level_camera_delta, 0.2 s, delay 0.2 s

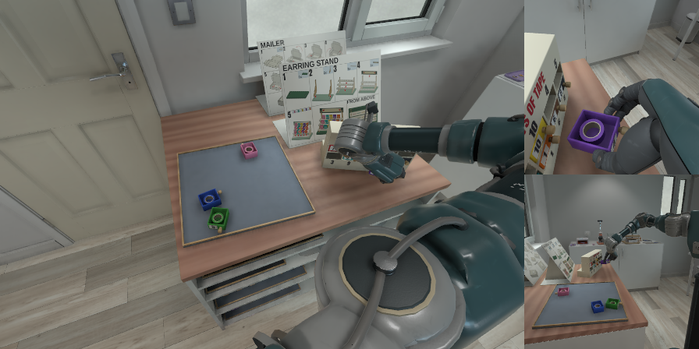R 350 500 472, 22 87 45, 90 0 -44, 43, tips 15 17 124, 24 75 125, 6 75 126, -10 43 56, -22 42 51. Base. Head -50 48. Camera 1422, 0 74 67, 100 0 0

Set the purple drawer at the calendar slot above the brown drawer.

R531498500501475500485t500522496i499489498m500489498r500500500l500500500 B500500500
